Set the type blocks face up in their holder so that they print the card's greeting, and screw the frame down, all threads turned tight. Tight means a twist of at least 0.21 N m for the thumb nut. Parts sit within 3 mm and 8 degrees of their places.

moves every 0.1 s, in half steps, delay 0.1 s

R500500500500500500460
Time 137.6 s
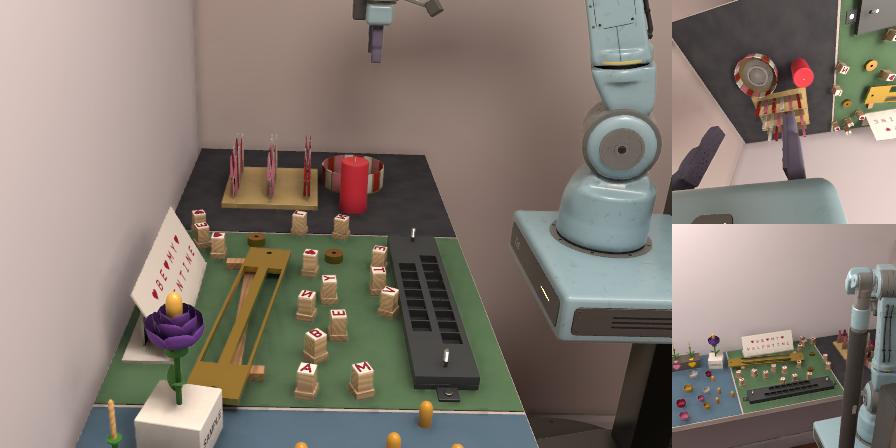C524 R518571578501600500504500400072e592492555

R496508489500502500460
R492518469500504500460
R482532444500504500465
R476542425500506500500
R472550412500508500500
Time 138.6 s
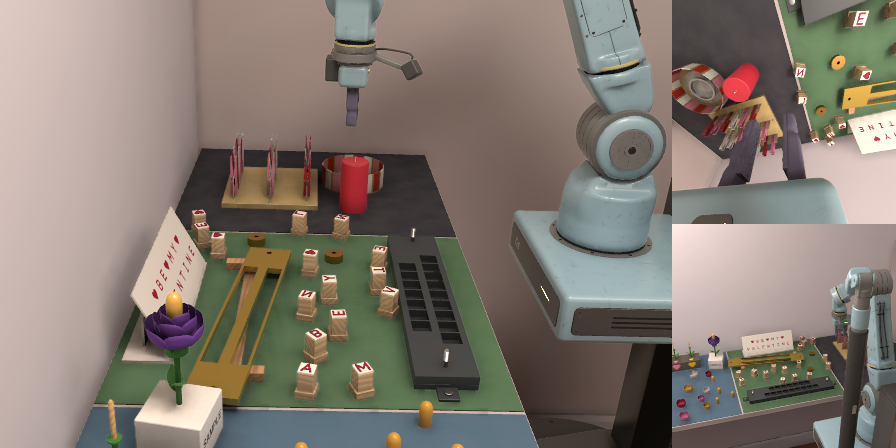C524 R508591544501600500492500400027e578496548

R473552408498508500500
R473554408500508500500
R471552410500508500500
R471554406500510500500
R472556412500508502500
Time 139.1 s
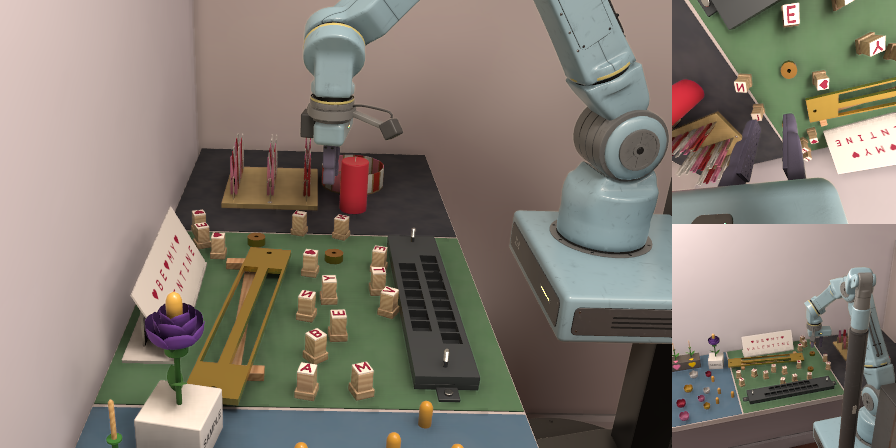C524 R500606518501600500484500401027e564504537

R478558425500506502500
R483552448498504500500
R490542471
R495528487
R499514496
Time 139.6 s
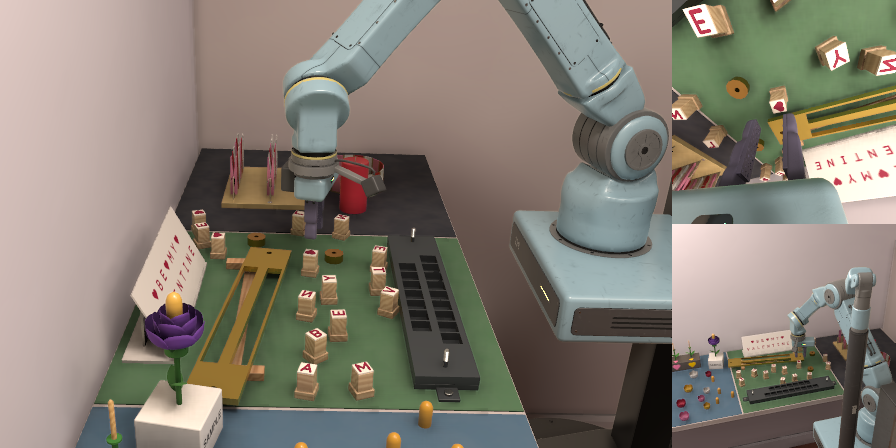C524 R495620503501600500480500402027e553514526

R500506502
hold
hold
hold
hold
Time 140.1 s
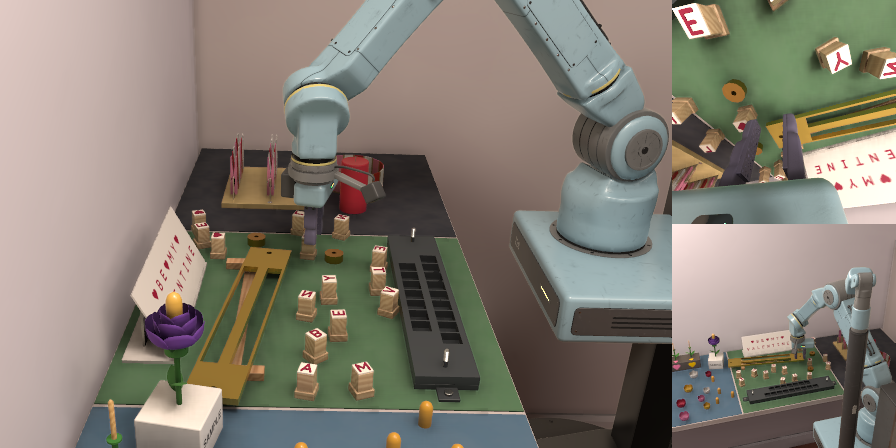C524 R495621503500600500480500402027e552515526

hold
hold
R499496515
R497494533500498500500
R496496548500494500500
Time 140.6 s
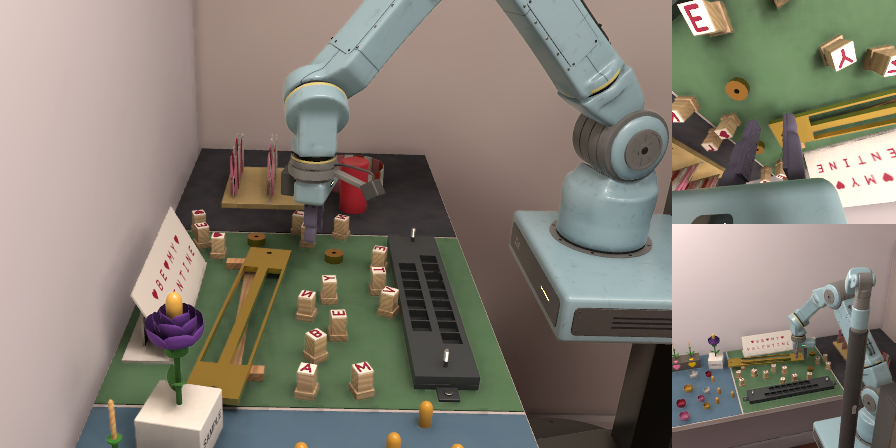C524 R495621505500600500481500402027e552515526

R494498550500494500500
R496502542500496500500
R498504531
R498504519502498502500
R498502511
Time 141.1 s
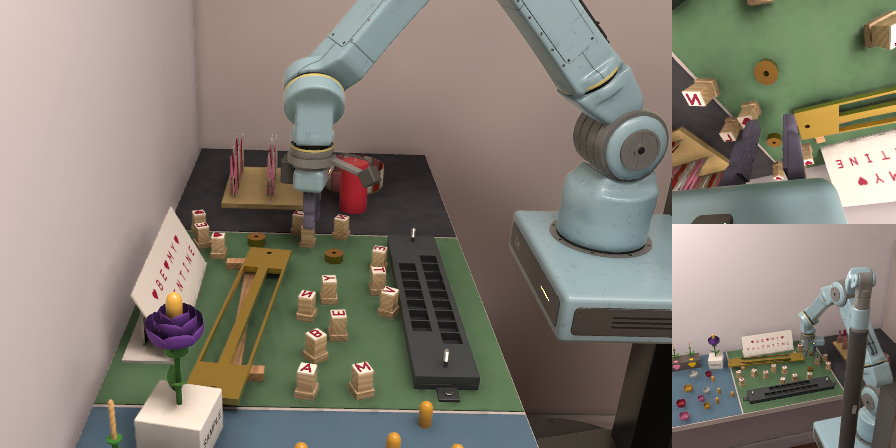C524 R494621516500600500484500401027e551513533

R498500502500500500500
hold
R500500500
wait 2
R498496521
R498494541500498500500
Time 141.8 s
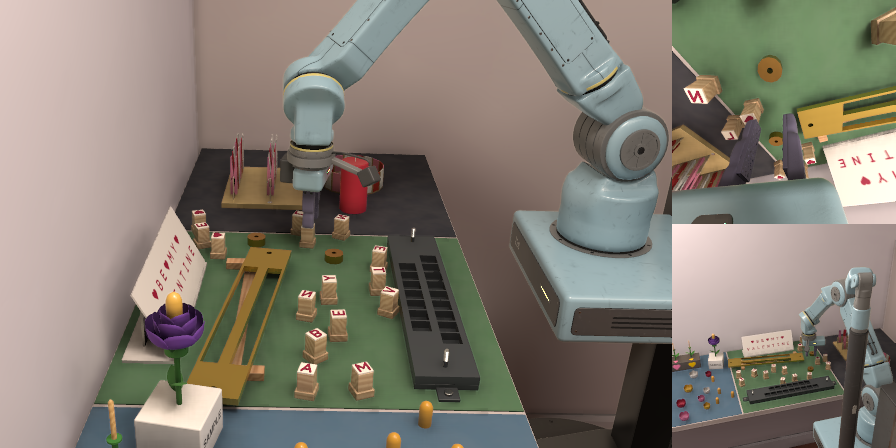C524 R494621517500600500485500401027e551513533

R497498547
R497504537
R499504523
R500502510
R499502504
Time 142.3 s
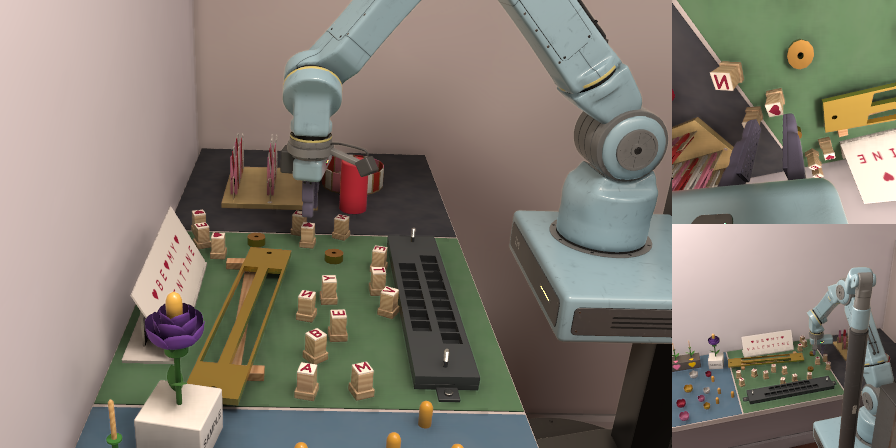C524 R493621526500600500486500401027e551513539

hold
hold
hold
hold
R499526496
R499550494500498500500
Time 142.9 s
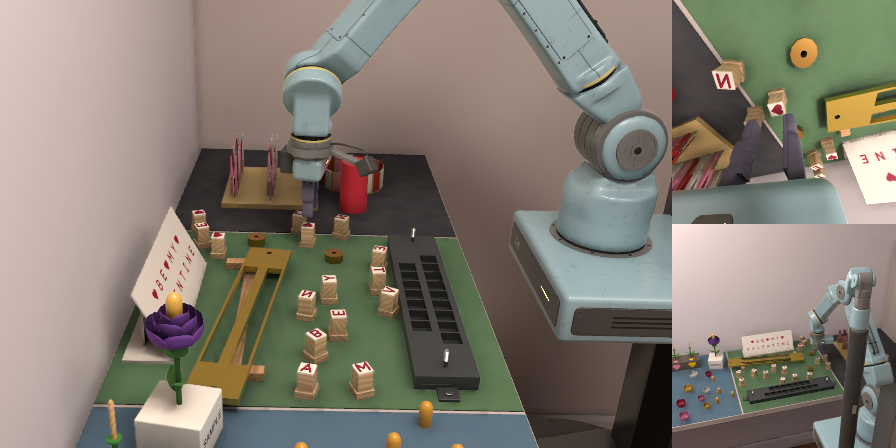C524 R493622527500600500486500401027e551513539

R500544498
R501526504500500500484
R501512504
hold
hold
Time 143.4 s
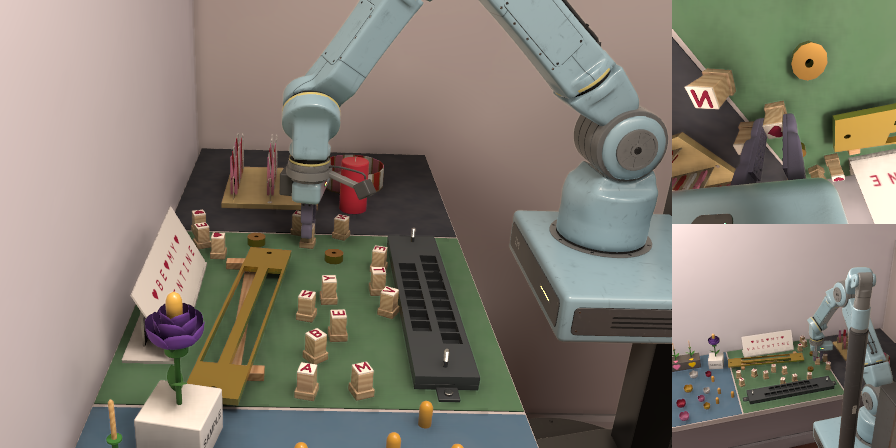C524 R493630527500600500486500401018e546517538

R500498500
R500478500
R502454500500504500490
R513438491500522500500
R527438480500544500500
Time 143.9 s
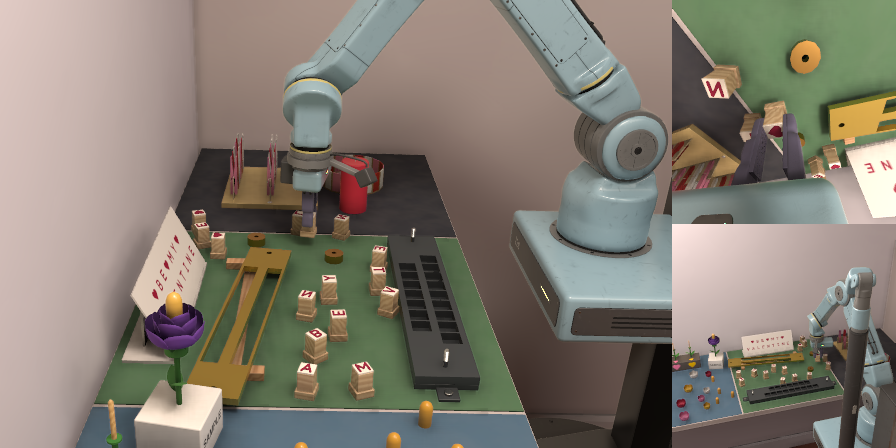C524 R494623527500600500483500402018e549515538

R548456466500566500500
R568476455498584500500
R579490449498588498500
R585498446500590498500
R583502448500588498500
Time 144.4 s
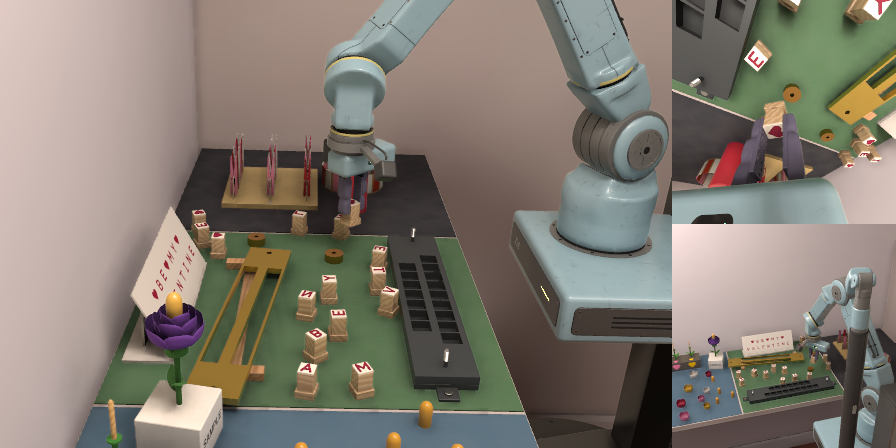C524 R510615516500600500423500436018e564505529

R583504448500588500500
R570514461500568500500
R551528471498546498500
R530538486498526498500
R511538496500508500500
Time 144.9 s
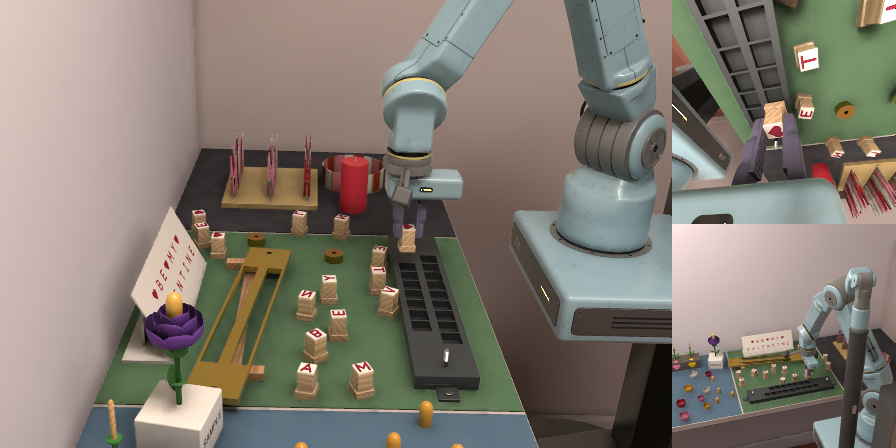C524 R529619505500600500400500495018e576502518

R502526500
R500514502500500500500
R498506502
hold
hold
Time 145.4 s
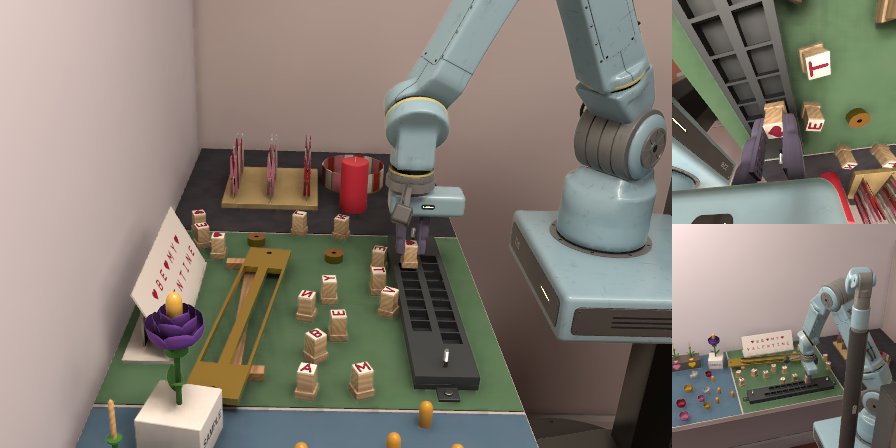C524 R529624505500600500400500496018e573504515

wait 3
R498504500
R498508498
R498510498
R500510500
R500512500
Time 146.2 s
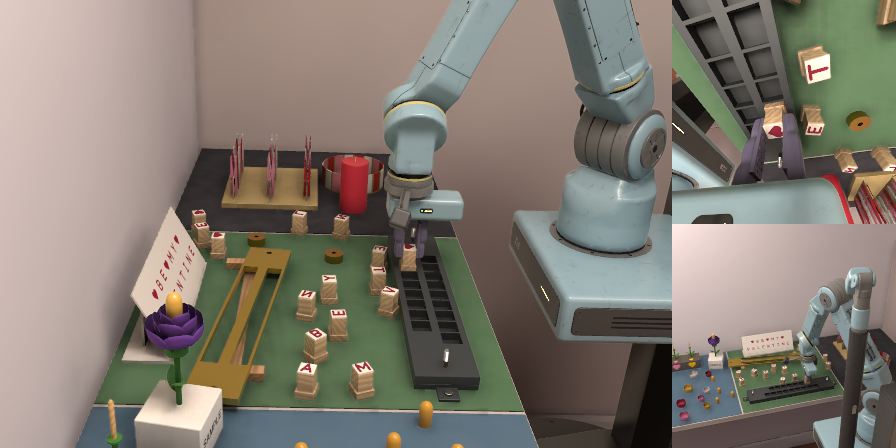C524 R529626504500600500400500496018e572505515

R498512500
hold
R500502500
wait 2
R500502500500500500510
R500502500500500500507
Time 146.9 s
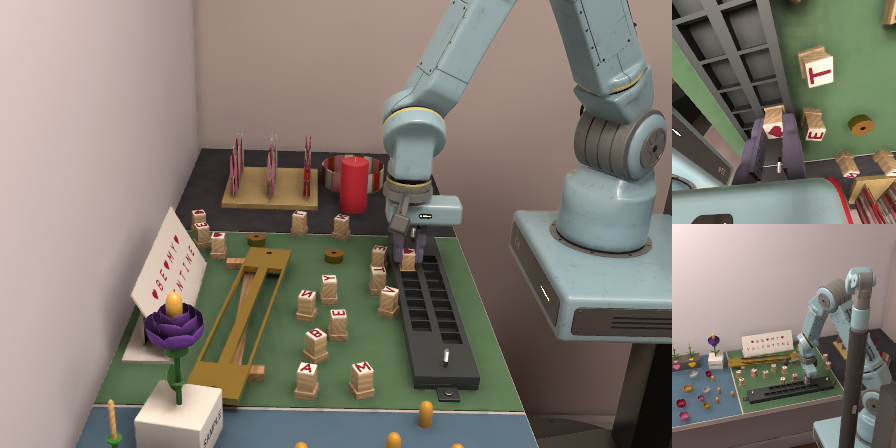C524 R529628505500600500400500496018e570506514

hold
hold
R500492500
R498470498
R494454489500490500500
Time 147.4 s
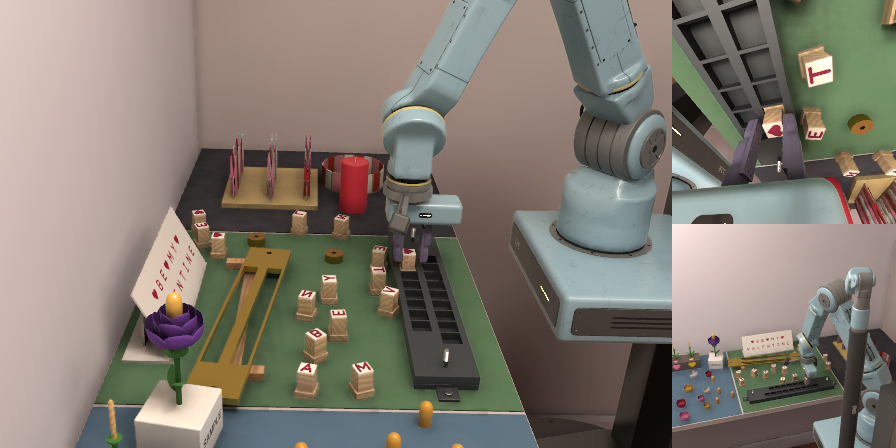C524 R529627505500600500400500496025e570506514

R480458463500464500503
R469474439500438500500
R462488422500416500500
R460496416500406500500
R457502411500402500500
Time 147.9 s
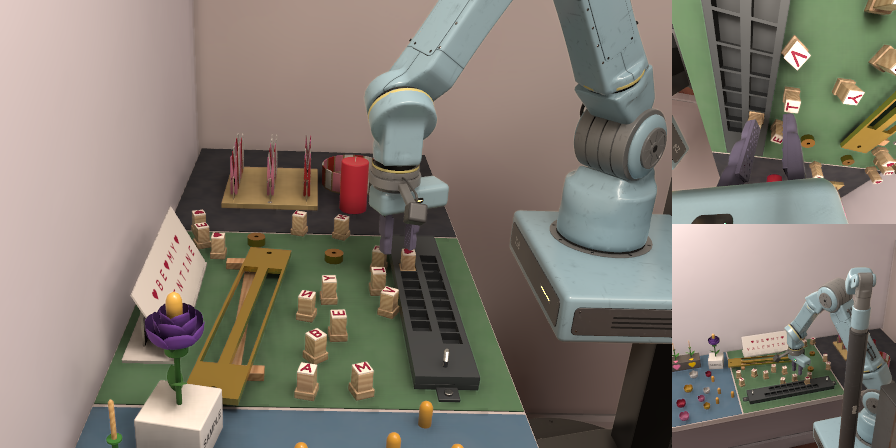C524 R522619490500600500415500447028e572505514

R459502410500400502500
R462502414500400502500
R462500416500402500500
R460502416500402500500
R463502418500402502500
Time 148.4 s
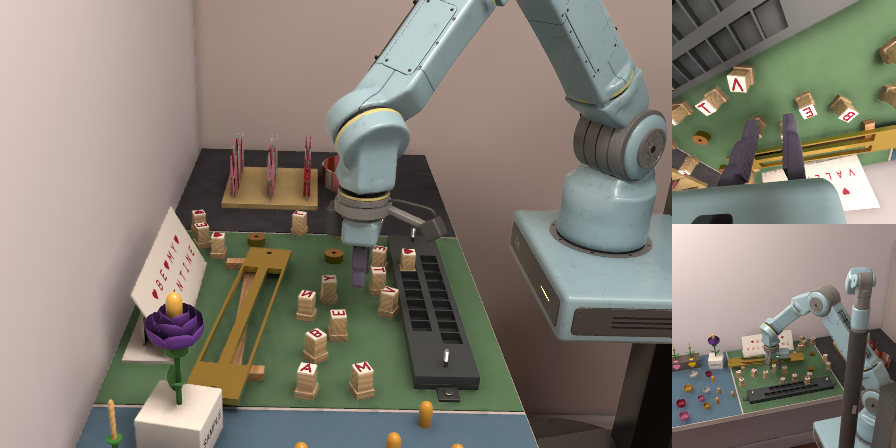C524 R511619466501600500493500400028e560515508

R464502422500402502500
R467506431500414500500
R473512448500440500500
R483516469498466500500
R493512485498484500500
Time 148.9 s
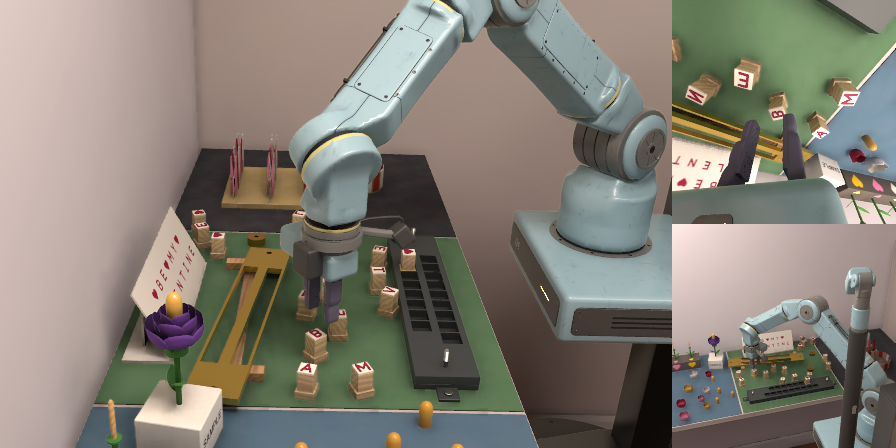C524 R502621448500600501563500422028e550529502

R497508496
hold
hold
hold
R500520502500500500500
R500540502
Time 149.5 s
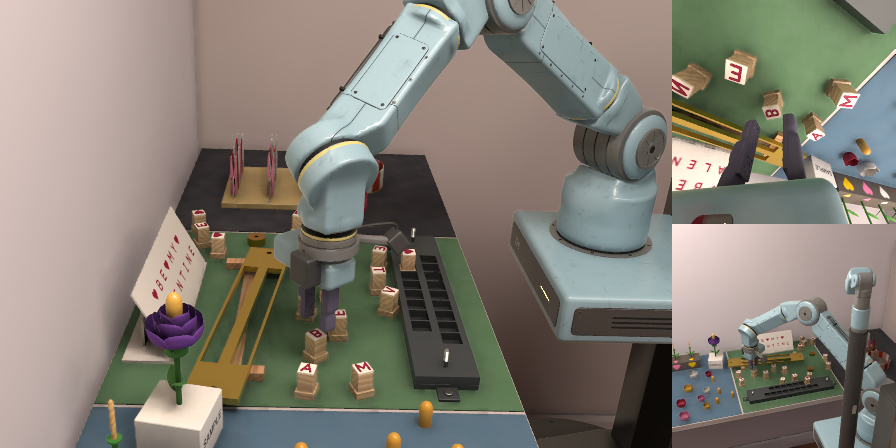C524 R502622447500600500566500425028e548531501

R499540504
R497526505500498500483
R497512505
R498504500
hold
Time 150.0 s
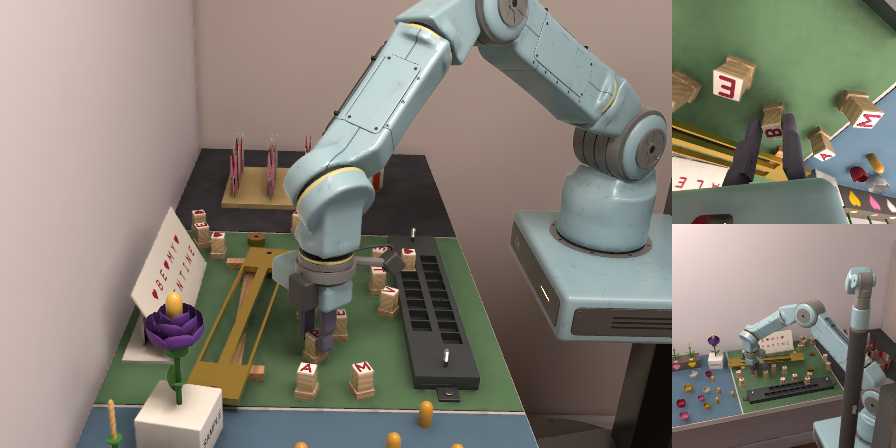C524 R501630448500600500567500426019e546534500

hold
hold
R500496500
R500476500500502500500
R503452504500506500500
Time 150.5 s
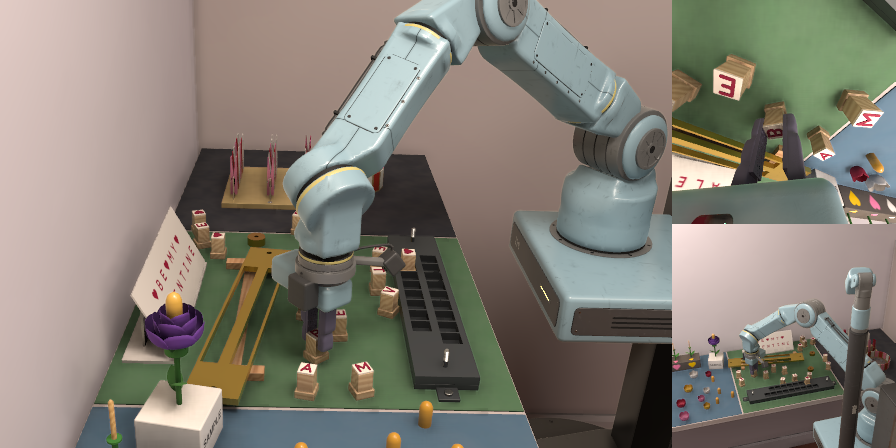C524 R501629448500600500567500426018e546534500

R509438514500526500500
R518438527500552500500e531450524
R527456543500574500500
R534478558500590500500
R538492564500594500500
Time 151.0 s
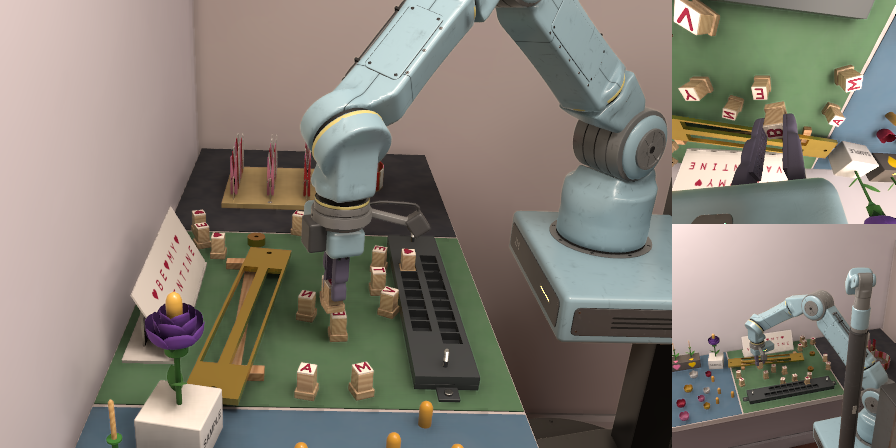C524 R506616456500600500526500403018e554523505

R538498568500594498500
R539500572500598498500
R537500572500596500500
R541500571500598500500
R541500571500596498500
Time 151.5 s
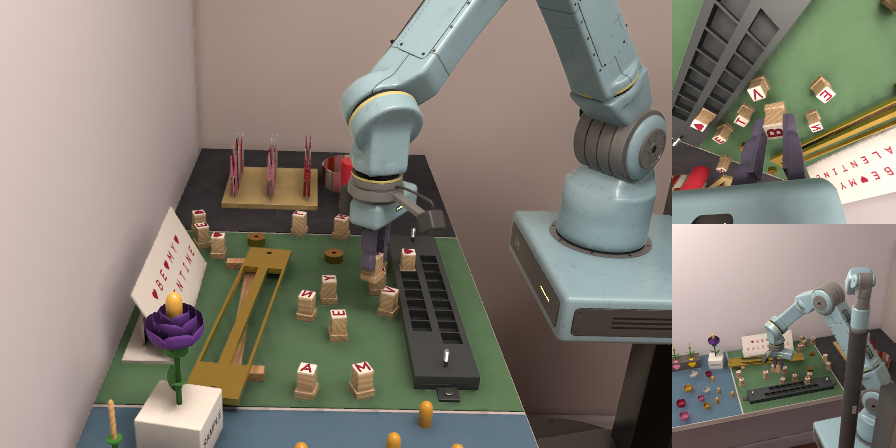C524 R517615475500600500438500421018e566511510

R540502574500594498500
R542504573500590500500
R540514565500574500500
R531528553500548500500
R517538533502524500500
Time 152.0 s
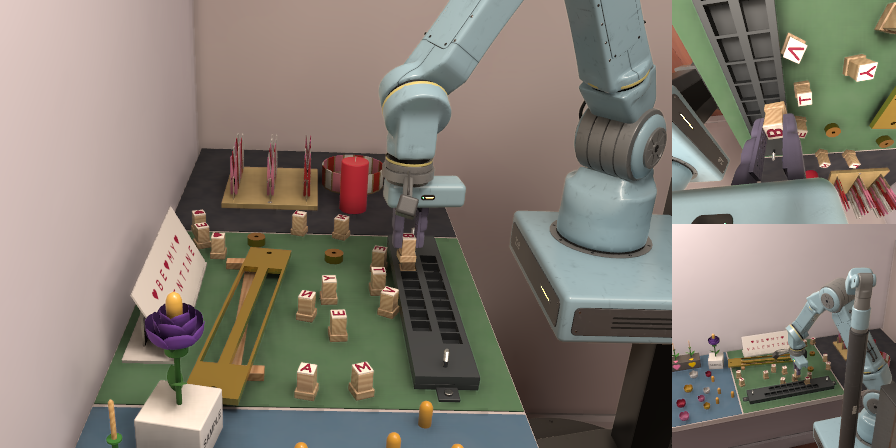C524 R528617494500600500401500489018e577503514

R507538515
R501528504500500498500
R500512500
R500504500
hold
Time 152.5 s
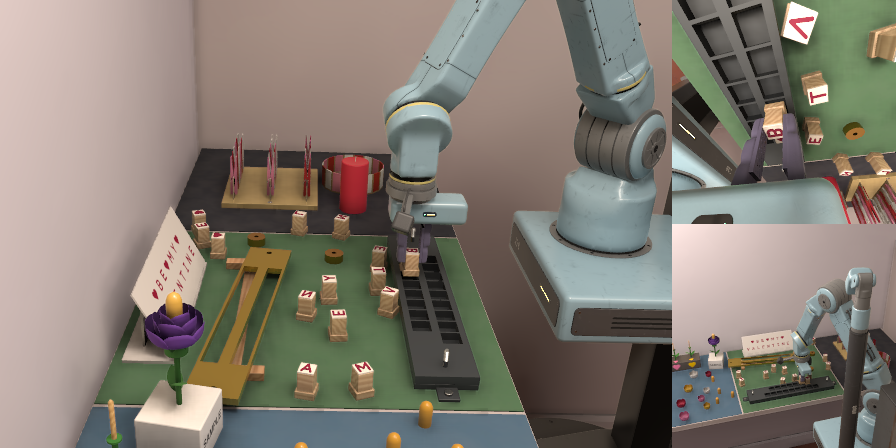C524 R529624498500600500400500496018e573505513

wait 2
R500504500
R500508500
R500510500
R500510500
R500510500
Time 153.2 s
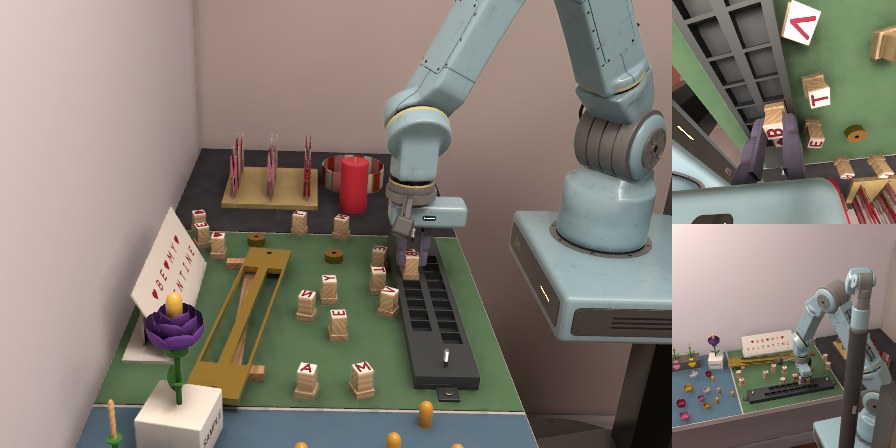C524 R529626498501600500400501496018e572506512

R500510500
R500508500
hold
R500502500
hold
hold
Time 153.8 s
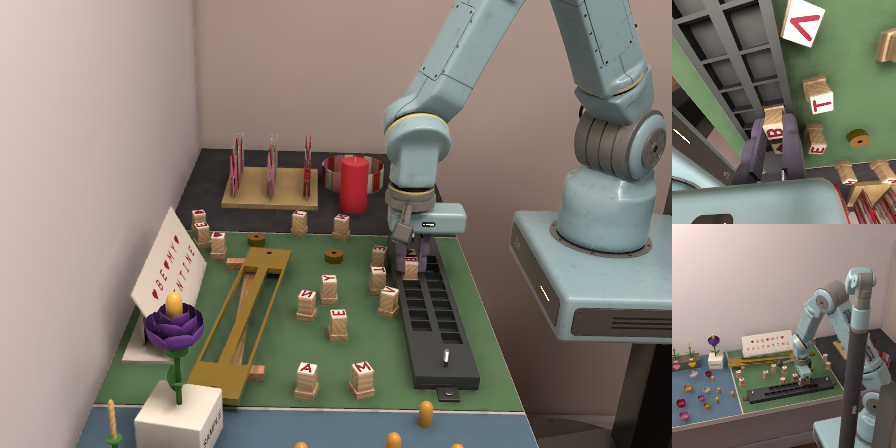C524 R529628498501600500400501496018e571507511

R500502500500500500510
R500502500500500500507
hold
hold
R498490500
R498470500
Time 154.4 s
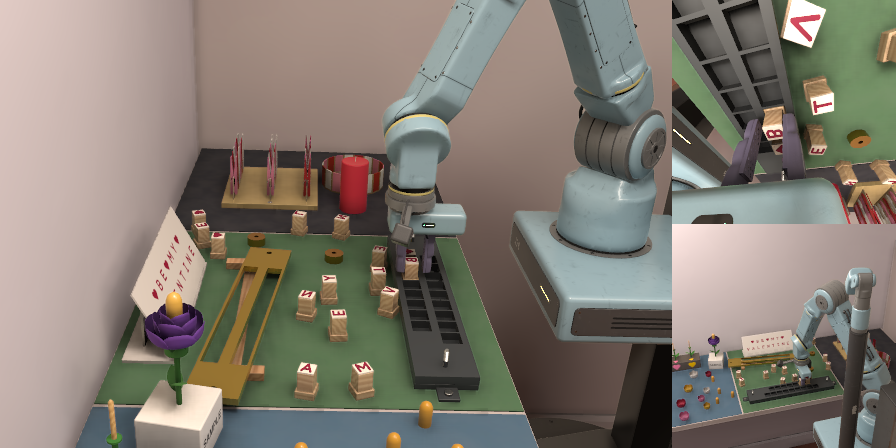C524 R529628498501600500400501496025e570507511

R493458507500506500500
R480460522500514502500
R467474539500524500503
R456490554500534500500
R456504552500534500500
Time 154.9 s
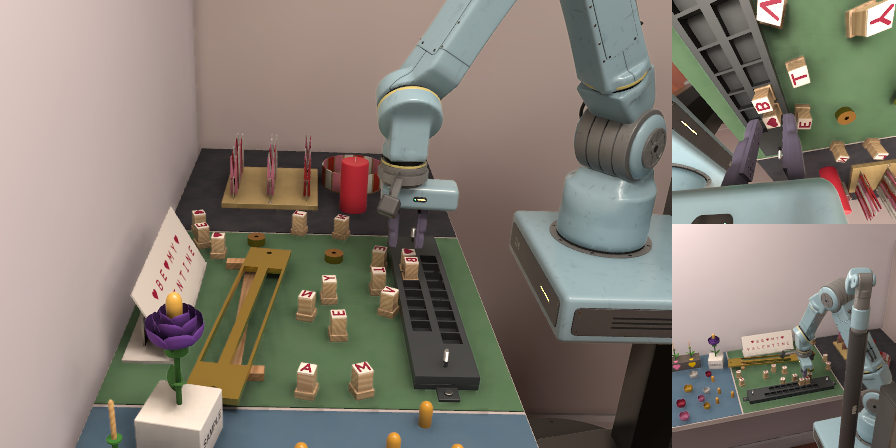C524 R525620502500600500400500506025e574504515

R469512539500524500500
R484514522500514500500
R491512508
R496508501
hold
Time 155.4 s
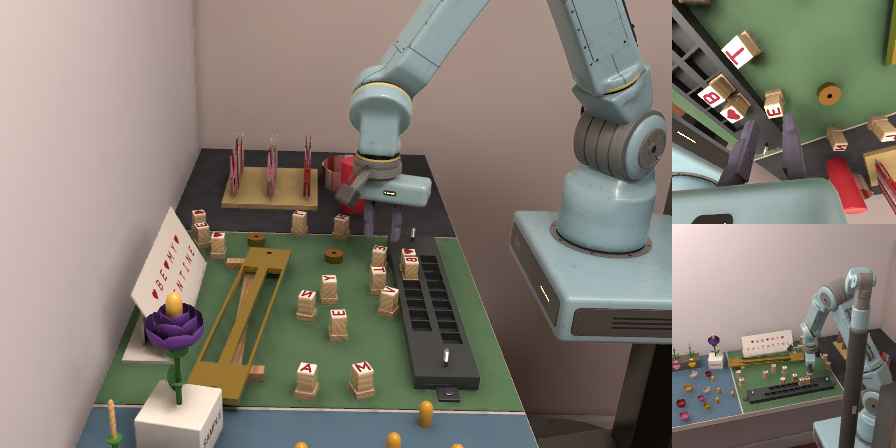C524 R518622511500600500403500526028e568506517

hold
hold
R500520500
R500540500
R502536500500498500500
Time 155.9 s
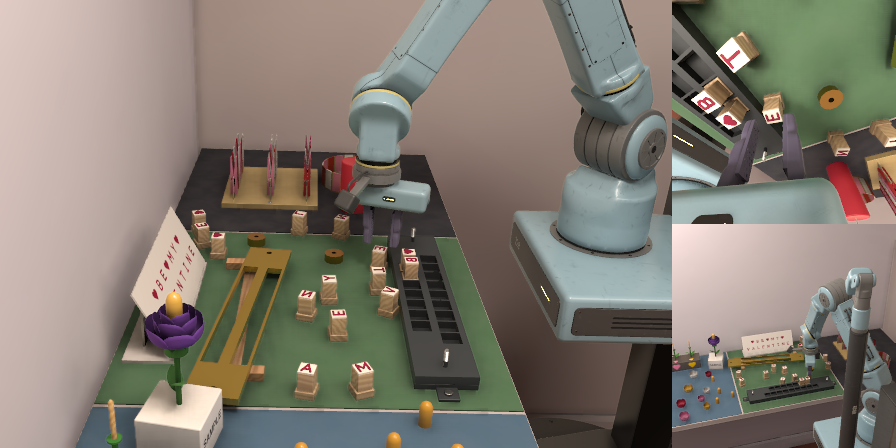C524 R518625511500600500403500526028e567507516

R506520499
R504508499
hold
hold
R502500500500500500483
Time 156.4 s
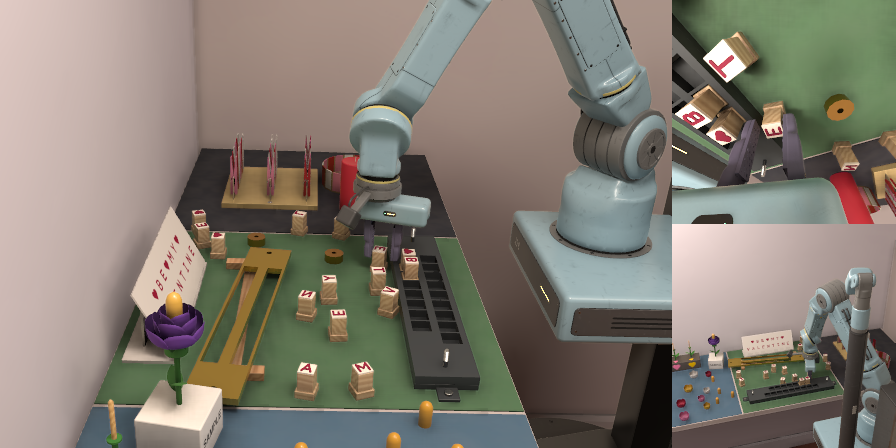C524 R519630511500600500403500525028e564510515

hold
hold
hold
hold
hold
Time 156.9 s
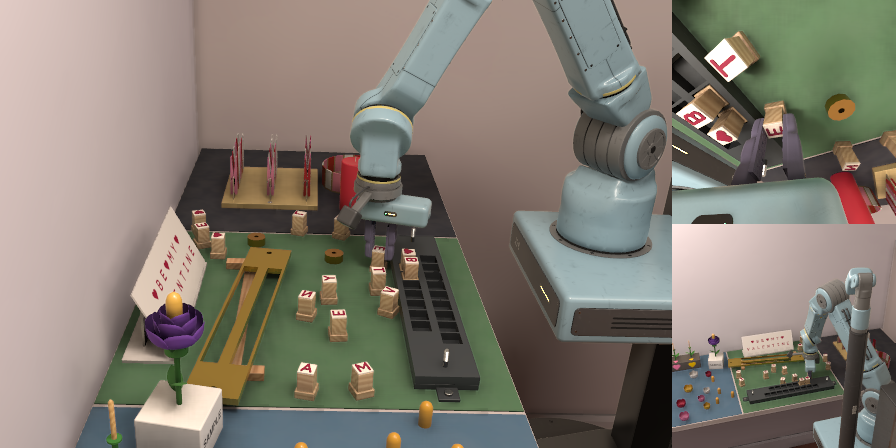C524 R519630511500600500403500525018e564510515

R498496500
R500474500500500500490
R502450498500498500500
R509438484500490500500
R519438463500482500500
R532458438500472500500
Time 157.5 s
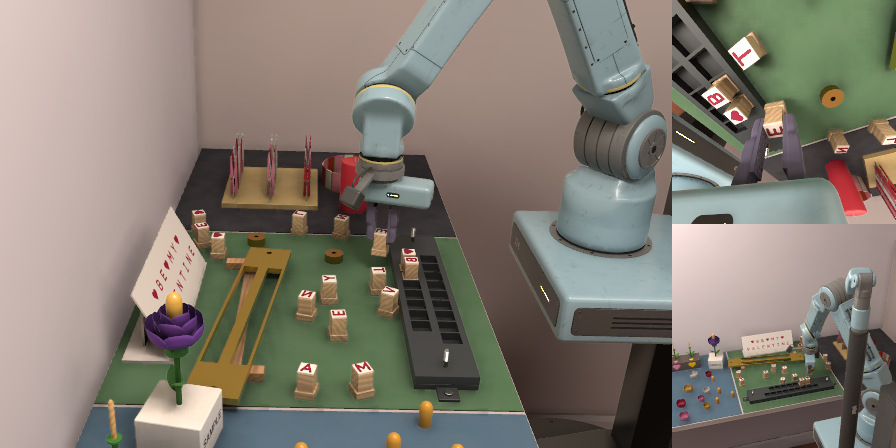C524 R519620509500600500402500521018e570505517

R541484420500468500500
R540510424502472500500
R531528445500482500500
R516538470500490500500
R505538493
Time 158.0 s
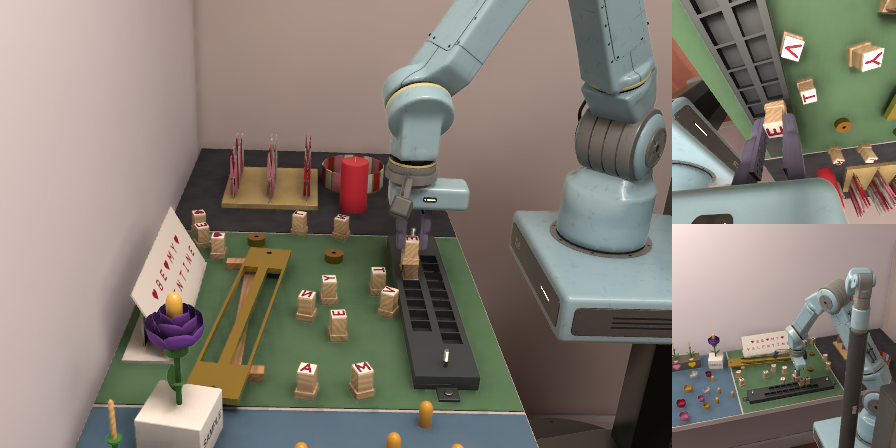C524 R529618492500600500400500497018e578504511

R502526500
R500514502
hold
hold
hold
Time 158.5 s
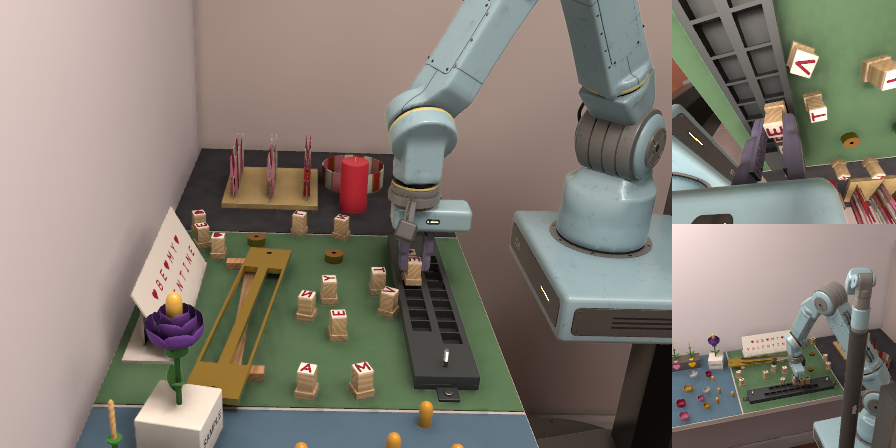C524 R530624491500600501400500496018e575506508

R500500500
R500504500
R500508500
R500510500
R500510500
R500510500
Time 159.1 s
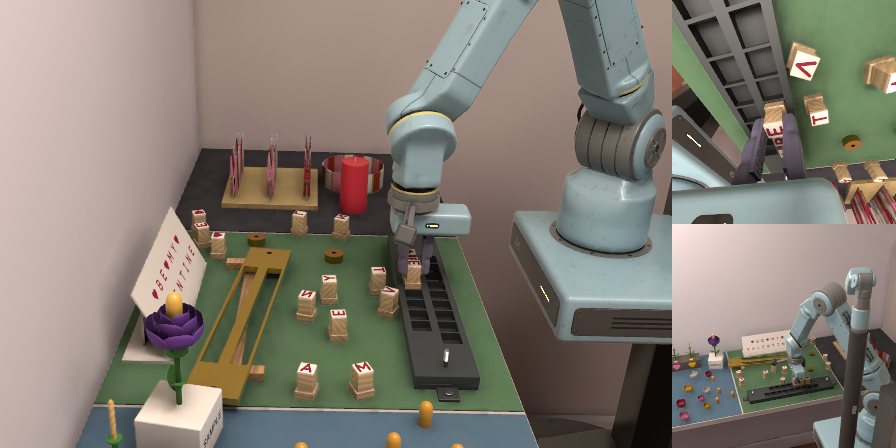C524 R530625491500600501400500496018e574507508

R498512500
R498510500
hold
hold
R500500500500500500510
R500500500500500500507
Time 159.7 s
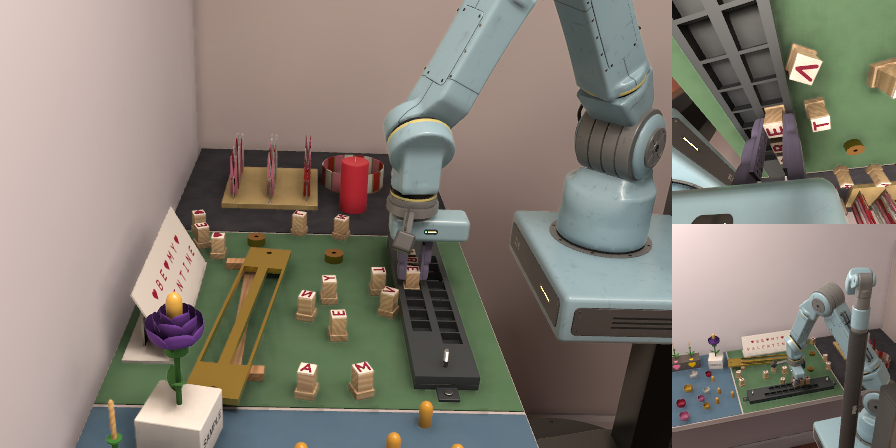C524 R529628491500600500400500496018e572508507

hold
hold
R500498500
R498482500
R493464504500496500500
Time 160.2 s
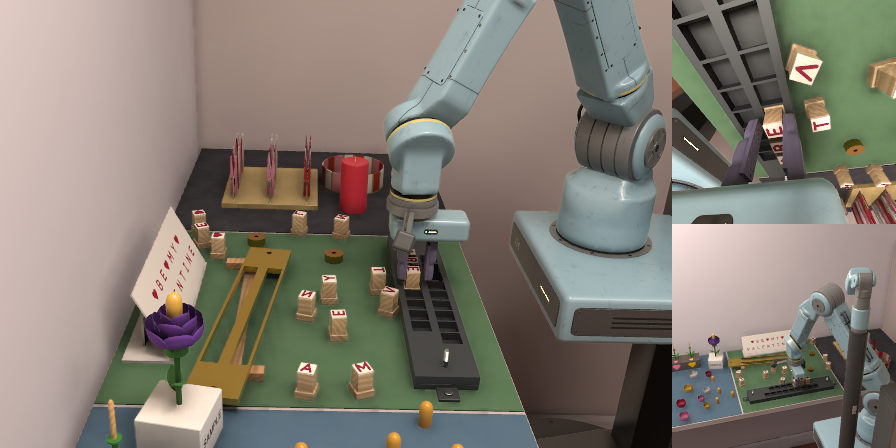C524 R529627491500600500400500496025e572508507

R472462514500480500500
R450472525502462502503
R428484535504448501500
R413494544506440501500
R408502548507438503500
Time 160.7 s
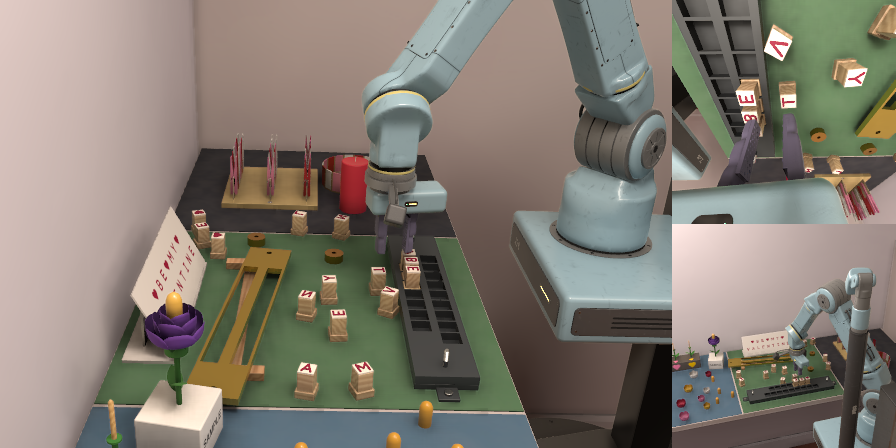C524 R519619496499600502405500470028e570507513

R406502548505436503500
R410500547503438504500
R408500549503436505500
R410500549505436505500
R410500551505438505500e446530554
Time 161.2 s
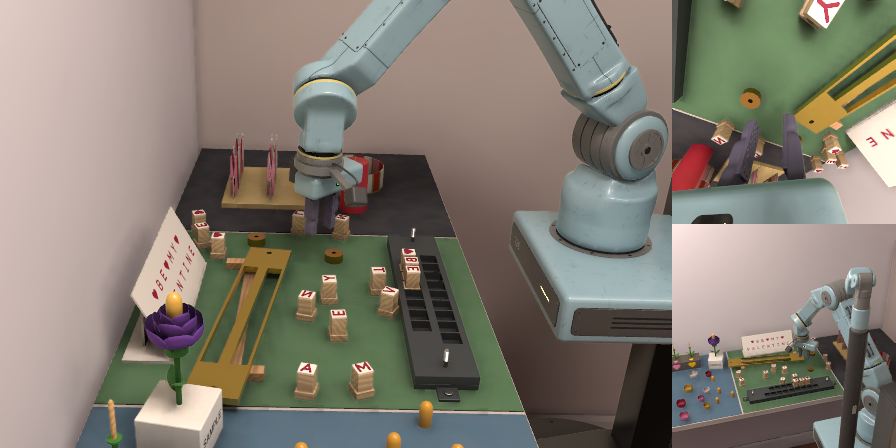C524 R493620509495600504439500421028e555513523

R409502553503436505500e447532562
R412500551501438504500
R410500549501438504500
R410502551499438506500
R416504550499438506500
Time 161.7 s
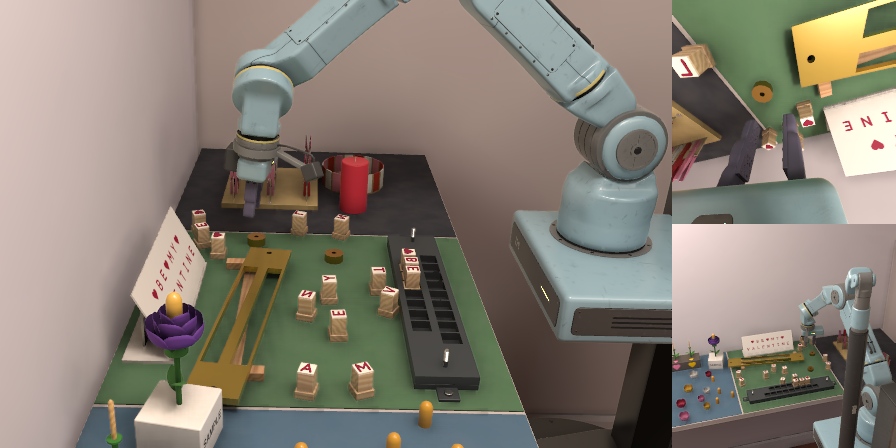C524 R468620523490599501494500400028e540523539

R427504544499442506500
R443508532499458504500
R467514519500478502500
R485514507500490502500
R494510501
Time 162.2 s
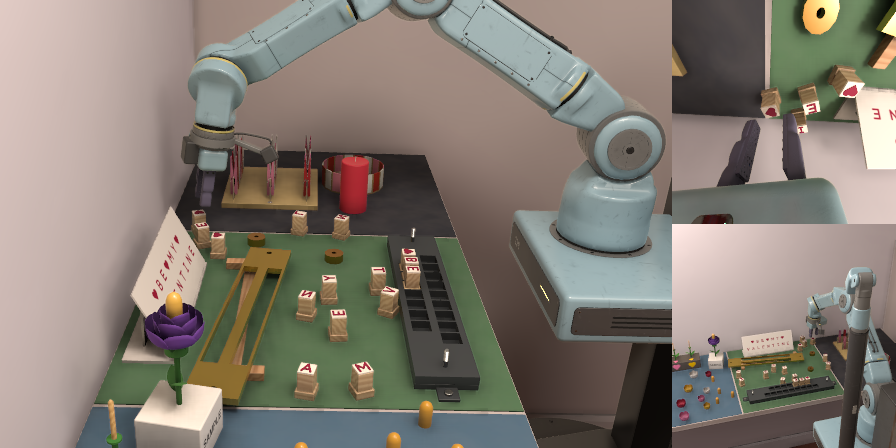C524 R451622534487599495538500407028e530536551

hold
hold
hold
R500520500
R498540500
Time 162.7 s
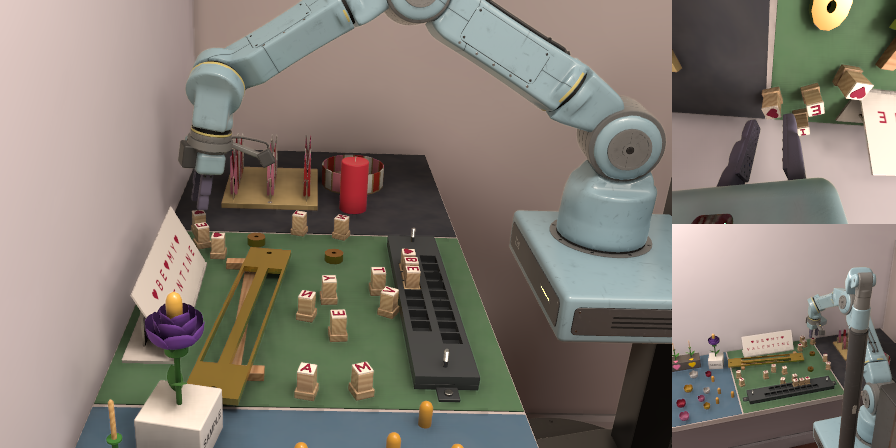C524 R450623534486599494539500408028e530537551

R496540503
R497524507500500500483
R499512504
hold
hold
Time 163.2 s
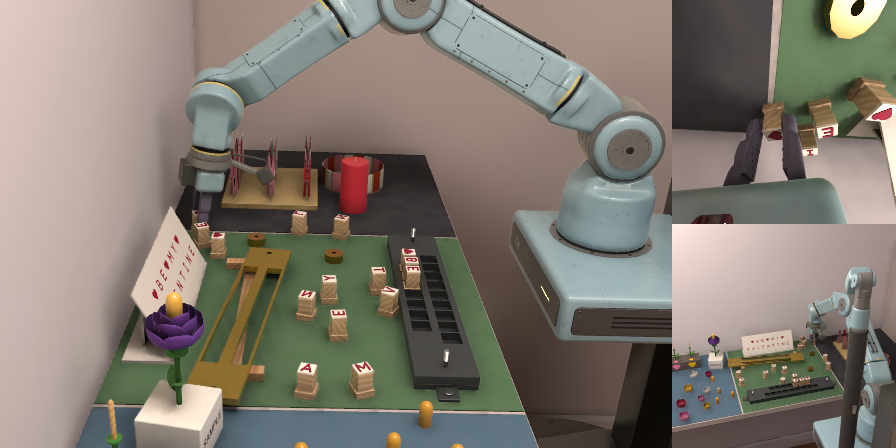C524 R450631535486599494539500408019e527541552

hold
hold
R500496500
R500474500
R502452500500502500500
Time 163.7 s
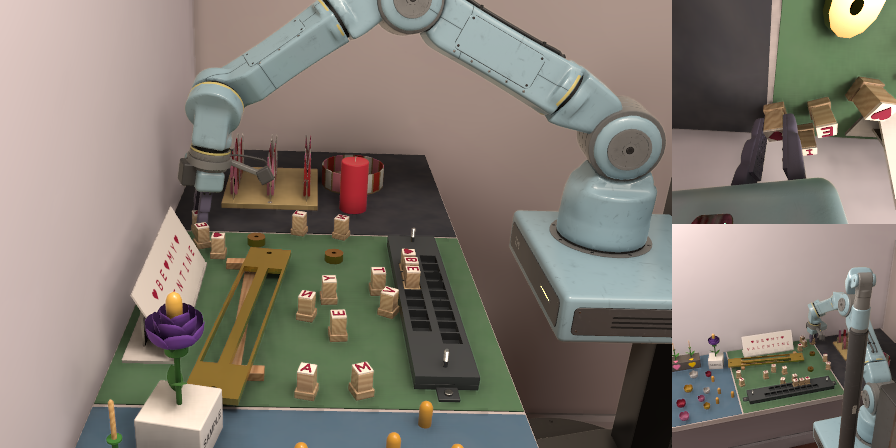C524 R450630535486599494539500408018e527541552

R514438491500516500500
R530438477500532500500
R555454460500548500500
R573478450500558500500
R584492442500562498500
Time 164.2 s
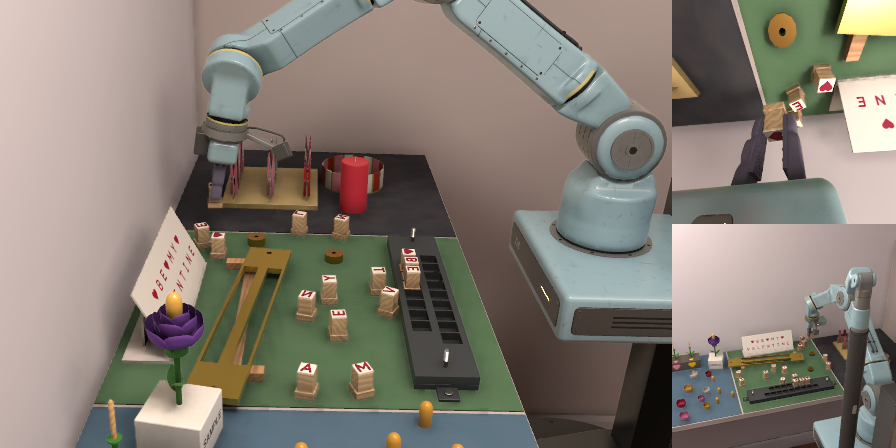C524 R459616528485599499511500401018e536528546

R588498439500562498500
R591500438500562500500
R592502440500562500500
R592500440500564498500
R590500441500564498500
